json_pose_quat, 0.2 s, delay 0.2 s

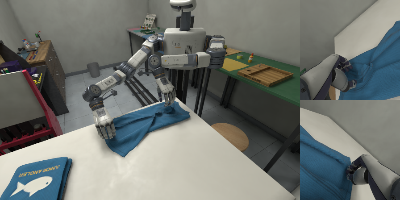R 778 -326 832, 19 17 -97, 72 65 26, 0, tips 14 43 124, 21 53 125, 4 53 125, -13 51 122, -27 53 109. L 556 -99 883, -1 0 -100, -74 -67 1, 36, tips 15 -22 124, 21 -72 126, 4 -72 125, -12 -73 121, -28 -75 109. Base. Camera 1201 -40 1362, -80 -17 -58, -17 98 -5
{"right": {"position": [0.778, -0.326, 0.832], "rotation": [0.054, 0.403, 0.906, 0.118], "gripper": 0.000, "thumb": [0.014, 0.043, 0.124], "index": [0.021, 0.053, 0.125], "middle": [0.004, 0.053, 0.125], "ring": [-0.013, 0.051, 0.122], "little": [-0.027, 0.053, 0.109]}, "left": {"position": [0.556, -0.099, 0.883], "rotation": [0.004, 0.914, -0.407, -0.006], "gripper": 0.036, "thumb": [0.015, -0.022, 0.124], "index": [0.021, -0.072, 0.126], "middle": [0.004, -0.072, 0.125], "ring": [-0.012, -0.073, 0.121], "little": [-0.028, -0.075, 0.109]}, "base": [0.000, 0.000, 0.000]}

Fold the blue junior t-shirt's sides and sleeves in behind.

{"right": {"position": [0.778, -0.326, 0.831], "thumb": [0.015, 0.044, 0.123], "index": [0.021, 0.052, 0.125], "ring": [-0.013, 0.050, 0.122]}, "left": {"position": [0.581, -0.066, 0.895], "rotation": [0.051, 0.903, -0.427, -0.025], "thumb": [0.015, -0.021, 0.124]}}
